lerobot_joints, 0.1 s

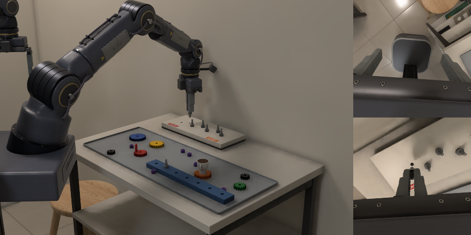R joints 36 50 -10 54 -8 64 32, 492 -592 84, 0 0 -100, -94 -34 0, 7. L joints -34 33 -6 91 -16 66 37, 445 27 242, 0 0 -100, 0 -100 0, 110. Torso joints 539. Base. Camera -1173 -498 615, 95 -2 -32, -3 -100 -1
{"right_j1.pos": 35.7, "right_j2.pos": 49.5, "right_j3.pos": -9.6, "right_j4.pos": 53.6, "right_j5.pos": -8.3, "right_j6.pos": 64.0, "right_j7.pos": 31.8, "right_grip.pos": 6, "left_j1.pos": -34.4, "left_j2.pos": 33.4, "left_j3.pos": -5.9, "left_j4.pos": 91.1, "left_j5.pos": -15.5, "left_j6.pos": 66.4, "left_j7.pos": 36.8, "left_grip.pos": 100, "t1.pos": 539.2, "forward.pos": 0.0, "left.pos": 0.0, "turn_left.pos": 0.0}

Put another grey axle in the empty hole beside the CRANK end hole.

{"right_j1.pos": 36.0, "right_j2.pos": 50.8, "right_j3.pos": -9.6, "right_j4.pos": 53.5, "right_j5.pos": -8.3, "right_j6.pos": 62.8, "right_j7.pos": 31.8, "right_grip.pos": 0, "left_j1.pos": -34.3, "left_j2.pos": 33.4, "left_j3.pos": -5.9, "left_j4.pos": 91.1, "left_j5.pos": -15.5, "left_j6.pos": 66.4, "left_j7.pos": 36.8, "left_grip.pos": 100, "t1.pos": 539.2, "forward.pos": -0.1, "left.pos": 0.0, "turn_left.pos": 0.0}
